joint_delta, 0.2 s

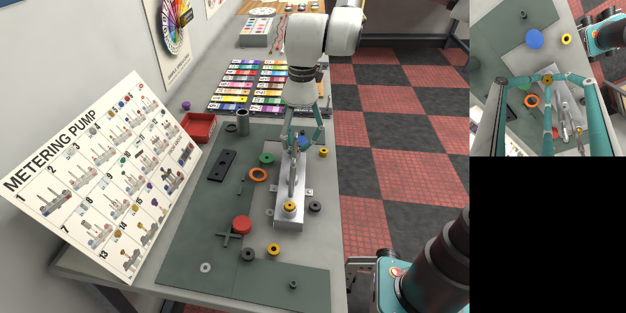R joints 109 30 -104 122 98 -78 -40, 483 -20 66, 0 0 -100, -64 77 0, 25, tips 0 -21 199, 17 9 200, -14 9 199. Torso joints 309. Base. Camera 396 558 550, 31 -68 -66, -93 -36 -7

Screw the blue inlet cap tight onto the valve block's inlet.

R520506501509511491576523t500487500i512507500m486508500 B500500500
